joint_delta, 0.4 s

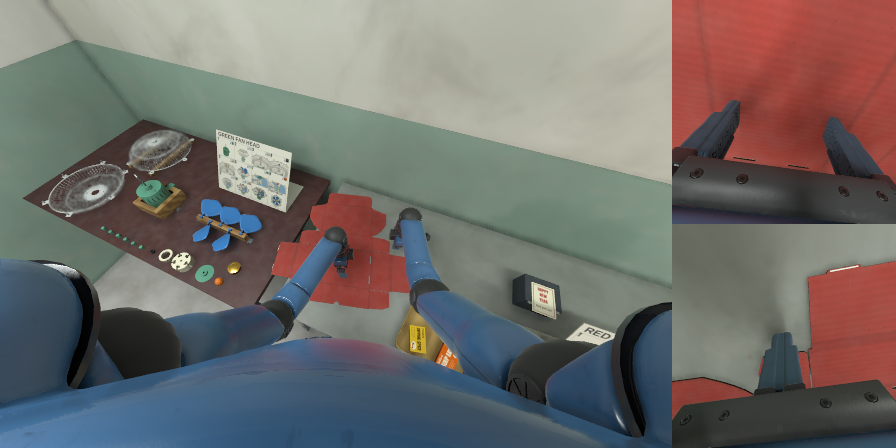R joints 2 23 57 0 -80 -88, 563 -229 28, 0 0 -100, -100 6 0, 0. L joints -26 13 71 9 -81 -69, 465 -8 29, -1 -17 -98, 100 -6 0, 94. Torso joints 777. Base. Camera 100 4 911, 54 4 -84, 7 -100 0

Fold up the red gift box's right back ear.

R495515442500542508500 L501511449501539492500 B500500500
